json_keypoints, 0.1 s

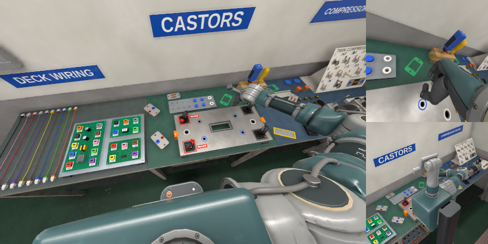R 546 -418 120, 8 8 -99, 82 -57 2, 10, tips 18 29 106, 18 65 107, 6 43 74, -9 40 66, -22 39 59. Base. Head -10 60. Camera 118 -18 719, 49 -8 -87, -17 -98 0
{"arm": {"points": [536.2, -426.8, 239.6, 533.7, -409.0, 120.1, 558.1, -426.1, 120.7], "thumb": [17.9, 29.2, 106.1], "index": [17.6, 64.7, 107.2], "middle": [6.4, 43.1, 73.9], "ring": [-9.5, 39.9, 65.9], "little": [-21.7, 39.5, 59.3]}, "base": [0.0, 0.0, 0.000], "head": [-0.175, 1.046]}

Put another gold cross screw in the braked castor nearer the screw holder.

{"arm": {"points": [559.0, -375.9, 233.8, 555.0, -358.1, 114.3, 579.6, -374.2, 114.7], "index": [17.6, 64.8, 107.1], "middle": [6.4, 43.2, 73.7], "ring": [-9.5, 39.8, 65.9], "little": [-21.6, 39.5, 59.4]}, "base": [0.0, 0.1, 0.000], "head": [-0.173, 1.045]}
